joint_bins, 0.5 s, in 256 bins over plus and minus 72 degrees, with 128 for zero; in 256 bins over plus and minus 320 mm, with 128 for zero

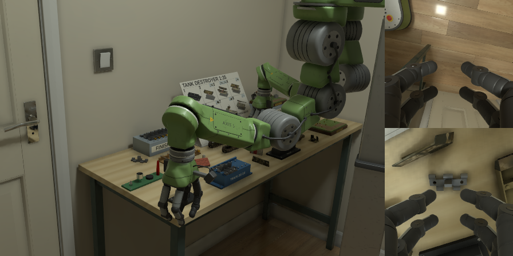R joints 35 -27 76 50 137 124 -131, 395 -414 69, 0 0 -100, -60 -80 0, 29, tips 18 -23 146, 18 22 147, -18 22 146, -18 -22 146. L joints 60 -19 73 57 58 -145 -97, 283 544 135, 0 0 -100, 10 100 0, 29, tips 18 22 146, 18 -23 147, -18 -22 146, -18 22 146. Torso joints 752. Base. Camera -133 1305 658, 43 -84 -33, -88 -47 3

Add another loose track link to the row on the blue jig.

127 131 117 129 134 116 136 34 128 131 128 128 125 128 128 126 128 128 130 128 128 128 128 128 128 128 128 59 128 128 128 128 128 128 128 128 128 128 128 128 128 128 128 128
